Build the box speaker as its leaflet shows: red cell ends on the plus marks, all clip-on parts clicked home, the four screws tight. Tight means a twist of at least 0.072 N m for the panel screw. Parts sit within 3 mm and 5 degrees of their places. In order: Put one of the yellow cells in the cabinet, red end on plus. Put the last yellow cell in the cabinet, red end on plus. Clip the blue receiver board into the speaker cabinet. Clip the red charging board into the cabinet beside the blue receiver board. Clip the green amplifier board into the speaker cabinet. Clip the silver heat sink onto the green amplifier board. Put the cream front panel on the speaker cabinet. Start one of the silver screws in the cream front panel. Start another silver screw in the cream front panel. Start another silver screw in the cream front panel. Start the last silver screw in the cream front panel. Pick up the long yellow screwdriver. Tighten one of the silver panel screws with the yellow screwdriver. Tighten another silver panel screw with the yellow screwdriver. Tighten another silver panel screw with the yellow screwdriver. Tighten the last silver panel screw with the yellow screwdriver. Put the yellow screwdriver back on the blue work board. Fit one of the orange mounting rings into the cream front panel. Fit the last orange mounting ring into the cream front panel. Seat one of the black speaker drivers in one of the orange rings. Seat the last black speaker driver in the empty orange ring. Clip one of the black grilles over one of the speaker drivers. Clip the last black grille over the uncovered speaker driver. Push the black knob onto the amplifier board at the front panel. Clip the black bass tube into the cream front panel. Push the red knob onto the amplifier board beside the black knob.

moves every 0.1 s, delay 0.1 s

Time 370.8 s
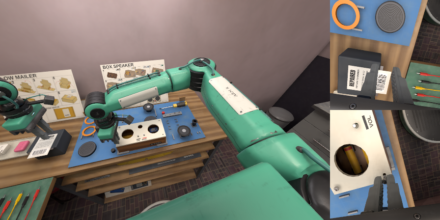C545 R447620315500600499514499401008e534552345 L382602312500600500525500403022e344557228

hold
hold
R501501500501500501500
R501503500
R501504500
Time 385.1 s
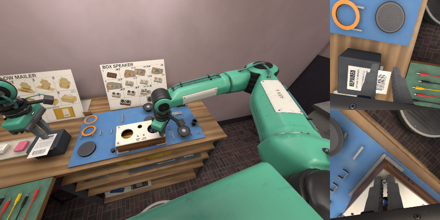C545 R498624328500600500448501415008e589555345 L382601312500600500525500403022e344557228

R500501499500558501500
R500501499500557501500e498503500
R500501499500557501500
R500502499500558501500
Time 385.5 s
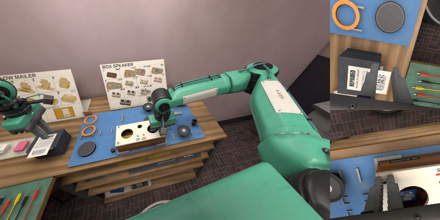C545 R498624328500600501400500493008e589555344 L382601312500600500525500403022e343557228

R500502499500558501500e498504500
R500502499500558501500
R500502499500558501500
R500502499500558501500
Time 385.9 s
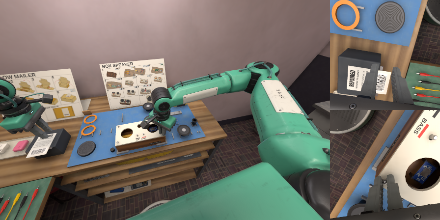C545 R498623328500600501422500563008e589555345 L382600312500600500525500403022e343556228

R500502499500558501500e499503501
R500502499500558501500
R500502499500558501500
R500502499500558501500
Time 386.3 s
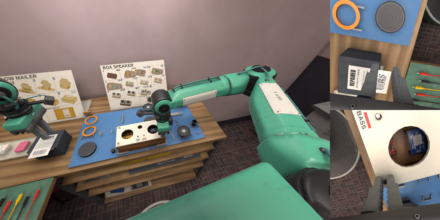C545 R498626328500600501496499600008e589559345 L382602312500600500525500403022e343557228

R500502500500557501500
R500502500500558501500e500501501
R500502500500558501500
R500502500500558501500
